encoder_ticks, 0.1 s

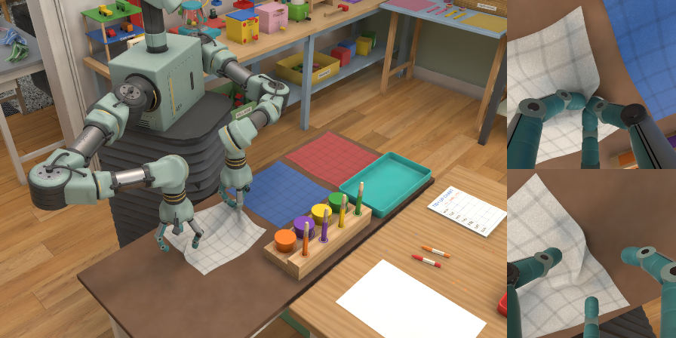R joints 64 87 -76 138 -131 101 19, 280 -393 45, 0 0 -100, -100 -2 0, 74, tips 0 -45 147, 39 22 147, -39 23 147. L joints 80 -17 -86 80 -139 116 124, 370 -207 59, 0 0 -100, 40 91 0, 1, tips 0 1 145, 13 -8 143, -7 -6 143. Torso joints 261. Base. Camera 869 -1228 1009, -32 74 -59, 92 39 -1
2780,3039,1184,3615,562,3192,2265,74,0,-45,147,39,22,147,-39,23,147,2957,1852,1065,2961,464,3368,3461,1,0,1,145,13,-8,143,-7,-6,143,261,0,0,2048

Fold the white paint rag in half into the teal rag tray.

2764,3038,1172,3610,551,3166,2219,74,0,-44,147,39,22,147,-39,23,147,2957,1852,1065,2960,464,3368,3461,0,0,-11,137,2,-1,137,4,2,136,261,0,0,2048
